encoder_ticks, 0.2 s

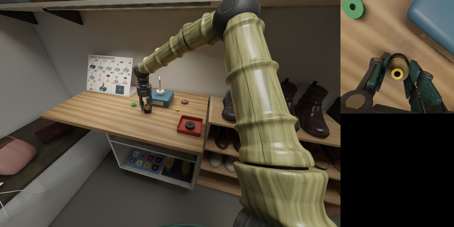R joints 134 22 26 89 -40 -59 -127, 828 -219 47, 0 -1 -100, -42 -91 1, 40. Torso joints 437. Head -27 36. Camera 128 -40 502, 72 -36 -59, -45 -89 0
3577,2293,2344,3065,1591,1379,607,40,437,1745,2458

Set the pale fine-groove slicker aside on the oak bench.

3578,2293,2345,3064,1591,1378,607,30,437,1745,2458
